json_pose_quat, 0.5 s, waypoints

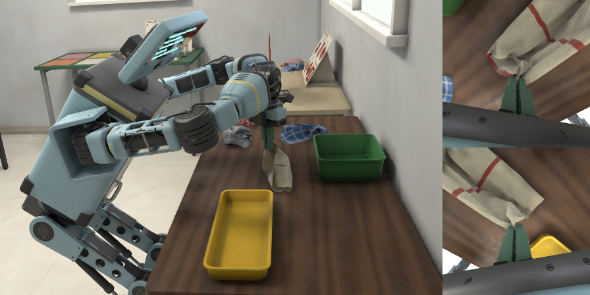R 569 -92 139, 2 1 -100, 80 -61 1, 2. L 559 108 113, 2 1 -100, -80 -60 -2, 3. Base. Camera 609 -1431 645, -13 93 -35, 99 11 -6
{"right": {"position": [0.569, -0.092, 0.139], "rotation": [0.002, 0.896, 0.444, 0.009], "gripper": 0.002}, "left": {"position": [0.559, 0.108, 0.113], "rotation": [0.008, -0.894, 0.448, -0.007], "gripper": 0.003}, "base": [0.000, 0.000, 0.000]}

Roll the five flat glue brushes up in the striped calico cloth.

{"right": {"position": [0.619, -0.087, 0.139], "rotation": [0.019, 0.814, 0.580, 0.029], "gripper": 0.003}, "left": {"position": [0.594, 0.107, 0.108], "rotation": [0.029, -0.811, 0.584, -0.032]}, "base": [0.001, 0.000, 0.000]}
